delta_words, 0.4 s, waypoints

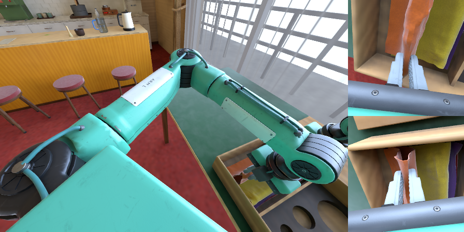R 450 435 238, -8 98 20, 41 21 -89, 10. L 251 435 154, -9 98 20, 40 22 -89, 10. Base. Camera 534, 0 72 70, 100 0 0

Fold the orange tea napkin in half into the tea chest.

R right 9 down 18 near 19 tipaway 4 tipleft 2 close 5 L right 9 down 19 near 19 tipaway 3 tipleft 1 close 5 B500500500
